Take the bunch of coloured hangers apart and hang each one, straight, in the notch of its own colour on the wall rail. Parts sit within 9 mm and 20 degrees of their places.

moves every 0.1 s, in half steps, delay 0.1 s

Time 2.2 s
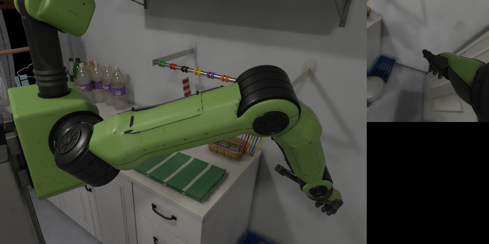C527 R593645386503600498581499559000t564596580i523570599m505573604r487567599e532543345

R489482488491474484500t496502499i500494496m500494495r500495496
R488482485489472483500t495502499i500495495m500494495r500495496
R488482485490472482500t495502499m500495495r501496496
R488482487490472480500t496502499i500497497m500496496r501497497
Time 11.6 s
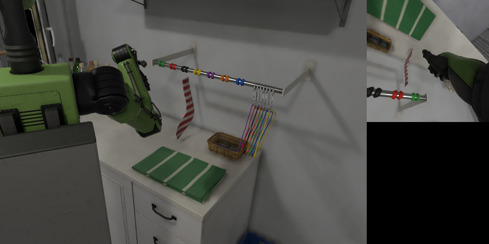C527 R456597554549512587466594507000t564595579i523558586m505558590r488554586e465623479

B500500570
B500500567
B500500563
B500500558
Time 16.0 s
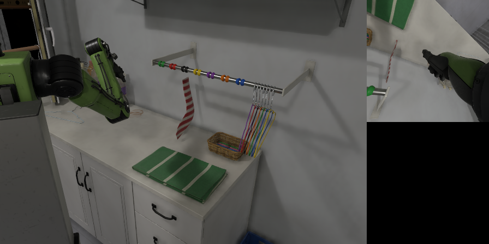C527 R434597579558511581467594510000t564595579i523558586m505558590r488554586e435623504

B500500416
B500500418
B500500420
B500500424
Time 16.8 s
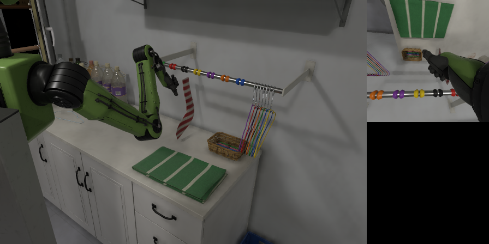C527 R503597534588511545476594524000t564595579i523558586m505558590r488554586e469623467

B500500448
R497500501 B500500455
B500500461
B500500468
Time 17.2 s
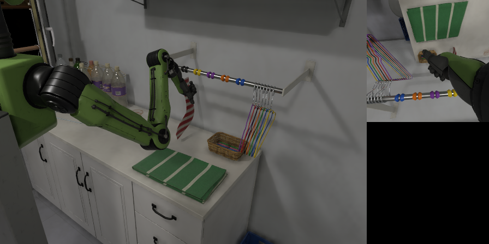C527 R521597512594511531480594528000t564595579i523558586m505558590r488554586e477623452

R499498502 B500500476
B500500484
R499500504 B500500491
hold
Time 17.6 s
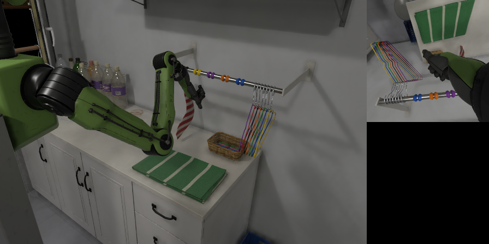C527 R528597501597511524482594529000t564595579i523558586m505558590r488554586e479623444

hold
hold
R510506497500504500500
R521512495501508503500
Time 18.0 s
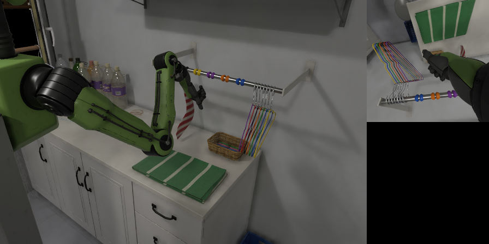C527 R528597501597511523482594529000t564595579i523558586m505558590r488554586e479623444

R532518492502514505500
R544524490504518506500
R556534486504524506500
R567540483506526506500
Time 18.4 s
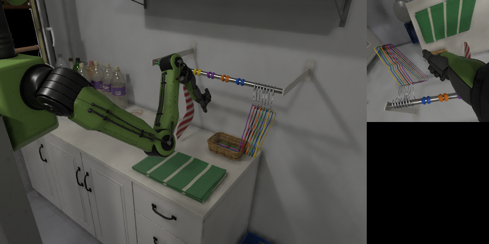C527 R535601499598514514482593533000t564595579i523558586m505558590r488554586e481622441

R572542483508528507500
R572542481511528506500
R572542481513528505500
R572542481514526503500
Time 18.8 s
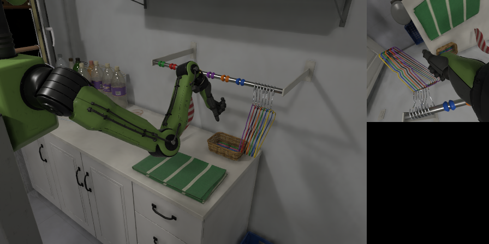C527 R550610494598518494486590542000t564595579i523558586m505558590r488554586e485619437

R563538484515522501500
R551532486513518500500
R537524492511512500500
R525516494506508500500
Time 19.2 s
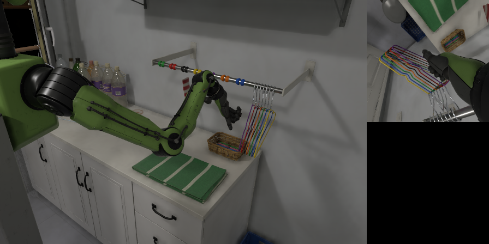C527 R564618489595521479493585552000t564595579i523558586m505558590r488554586e488617435

R513508498
hold
hold
hold
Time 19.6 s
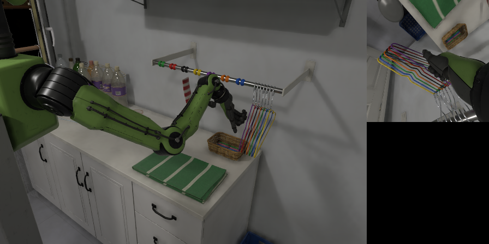C527 R568621488595522476495583555000t564595579i523558586m505558590r488554586e489616435

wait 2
R504508501499500502500
R507518505499500504500
R512528508499498504500
R515534512499498504500
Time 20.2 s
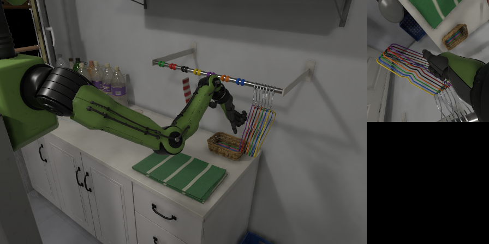C527 R569623489594523476493584554000t564595579i523558586m505558590r488554586e489616436

R518532508499498504500
R518524504
R517514500
R516502497
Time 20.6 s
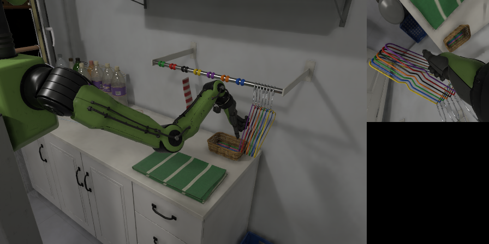C527 R573629490594525477491584553000t564595579i523558586m505558590r488554586e488615438

R510492495499500497500
R504486495
R501484496
R500480500
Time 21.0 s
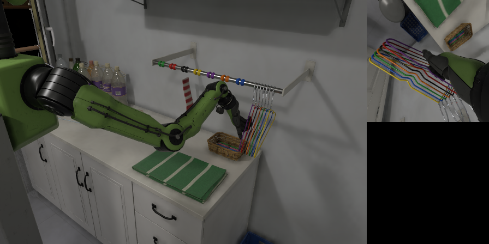C527 R575628489594524477492584553000t564595579i523558586m505558590r488554586e489614438

R497480501502502501500
R495480502501504503500
R490482503502504505500
R483488505502506507500
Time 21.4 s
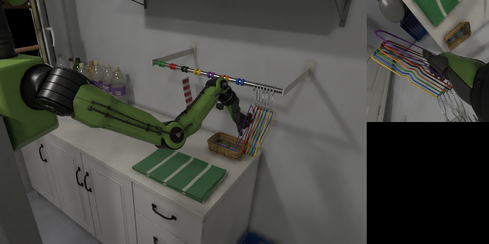C527 R575624489594525475492584554000t564595579i523558586m505558590r488554586e490613439

R483492505502506505500
R490494505503504503500
R495496502501502503500
hold
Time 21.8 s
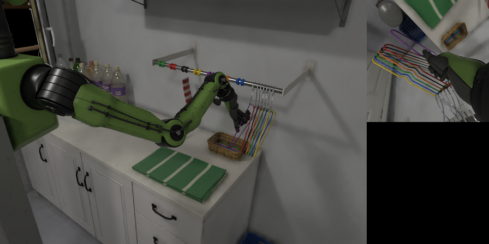C527 R572622490592529473491583556000t564595579i523558586m505558590r488554586e490612441

hold
hold
hold
hold
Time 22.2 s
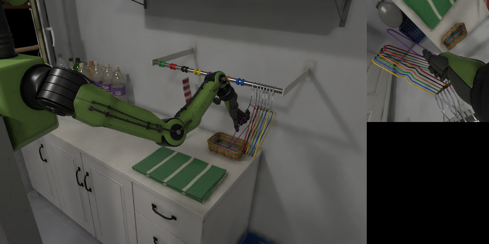C527 R572622490591529472490583556000t564595579i523558586m505558590r488554586e490612441

hold
R502502501499500502500i500494490m500493488r500494489
R504504501
R503506503499502504500i500494489m500494488r500494488
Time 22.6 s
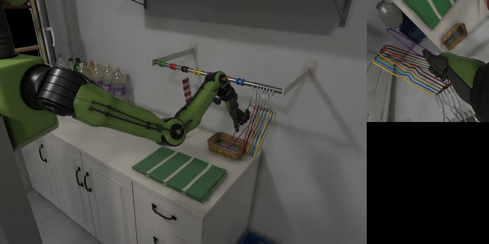C527 R572622490591530472490583555000t564595579i522554580m505554583r488551579e490611442

R503506503498502506500i500496491m500496490r500496490
R505508504498502506500t499501500i500500499m500500499r500500499
R505508504498502506500t498501500i500500499m500500499r500500499
R503506503t496502500i500500499m500500499r500500499
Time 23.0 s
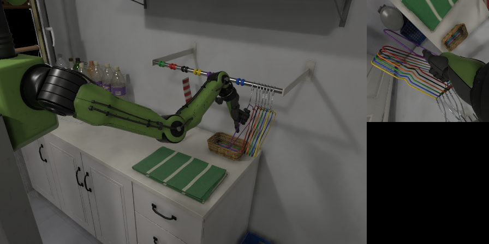C527 R573624491590533471487583555000t564596579i523550573m505550574r488547571e490610444

R501504503499500504500t495502499r500500498
R501504503t495502499i500500497m500500497r500500498
Rt495502499m500500497r500500498
R502502501t496502499i500500497m500500496r500500497
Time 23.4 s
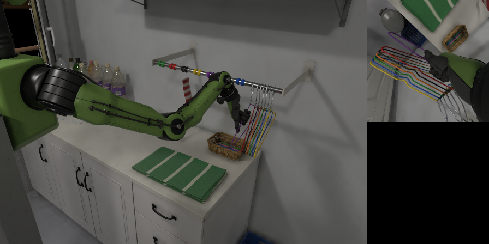C527 R574626491589535470485583554000t558598579i523550570m505550571r488547568e490608445

R502502501499502502500i500500497m500500496r500500497
Rt498501500i500500497m500500496r500500497
R499500502499500502500i500500497m500500497r500500497
R499502502i500500497m500500497r500500497
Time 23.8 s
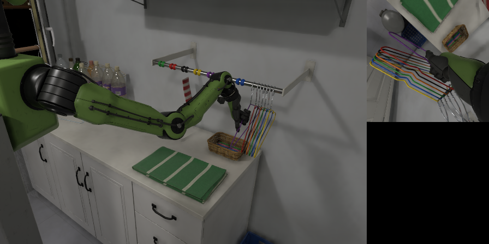C527 R574626491588536470485583554000t555600578i523550566m505550566r488547565e490608446

Ri500500497m500501497r500500497
R500502500499500502500i500500497m500501497r500500497
R500502500i500501497m500501497
Ri500501497m500501497r500501497
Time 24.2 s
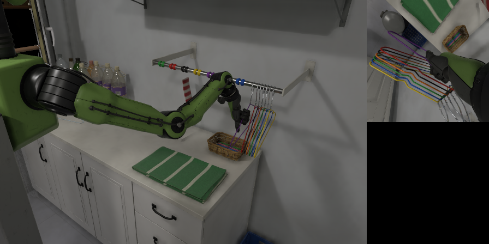C527 R574626492588537469484583554000t554600578i523550562m505550564r488547561e490607446

R499502502m500501497
R499502502499500502500i501501497m500501496
Ri501501497r500501497
R500500500m500501496
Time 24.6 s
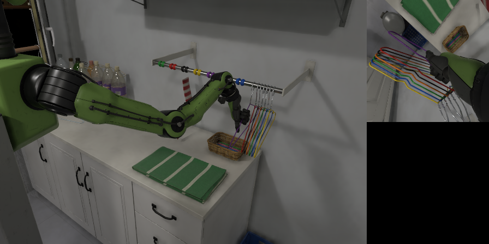C527 R574627492587538469483583553000t554600578i523549561m505549561r488547559e490607447

R500502500i500501497
Ri500501497m500501496r499501497
R499502502499502502500i500501497
Ri500501497m500501496
